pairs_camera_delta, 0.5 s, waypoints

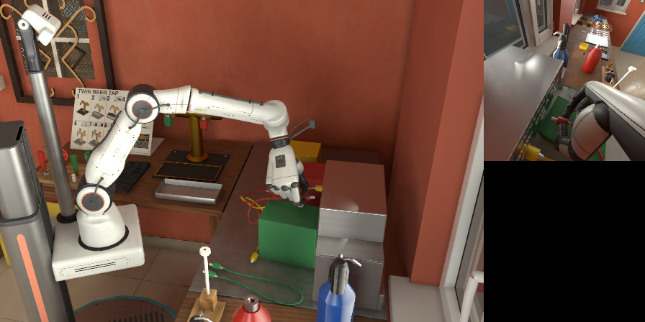R 204 128 1584, 44 73 52, -23 66 -72, 4, tips 26 48 155, 26 81 157, 9 65 87, -15 62 78, -32 60 71. Base. Camera 1072, -2 -88 -48

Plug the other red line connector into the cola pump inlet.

position x=+15 y=+4 z=-3 rotation rx=+0.0 ry=+1.9 rz=+1.5 grip=-4 thumb thumb_x=+1 thumb_y=+17 thumb_z=-9 index index_x=+3 index_y=-15 index_z=-8 middle middle_x=+0 middle_y=-1 middle_z=+1 ring ring_x=+0 ring_y=+1 ring_z=+0 little little_x=+1 little_y=-1 little_z=+1 | base forward=+0 left=+0 turn_left=+0.0
